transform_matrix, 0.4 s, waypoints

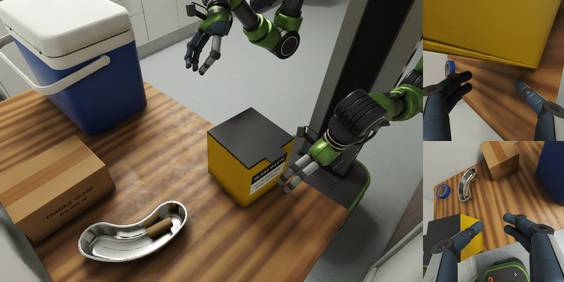R 541 -245 251, 63 4 -78, -22 -95 -22, 34, tips 0 -26 145, 12 25 146, -12 25 147. L 558 86 59, 69 -25 -68, -71 -3 -70, 74, tips 0 46 145, 12 -45 146, -12 -45 146. Camera 975 225 632, -49 -49 -72, -69 72 -2
right matrix: 0.746 -0.217 0.629 0.541 -0.309 -0.950 0.037 -0.245 0.590 -0.222 -0.776 0.251; gripper: 0.034; thumb: 0.000 -0.026 0.145; index: 0.012 0.025 0.146; middle: -0.012 0.025 0.147
left matrix: -0.153 -0.712 0.686 0.558 -0.967 -0.034 -0.252 0.086 0.203 -0.702 -0.683 0.059; gripper: 0.074; thumb: 0.000 0.046 0.145; index: 0.012 -0.045 0.146; middle: -0.012 -0.045 0.146

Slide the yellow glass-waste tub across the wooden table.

right matrix: 0.746 -0.217 0.629 0.541 -0.309 -0.950 0.038 -0.245 0.590 -0.222 -0.776 0.251; gripper: 0.079; thumb: 0.000 -0.051 0.145; index: 0.012 0.050 0.146; middle: -0.012 0.050 0.147
left matrix: -0.150 -0.713 0.685 0.553 -0.968 -0.036 -0.249 0.053 0.203 -0.700 -0.684 0.059; gripper: 0.075; thumb: 0.000 0.047 0.145
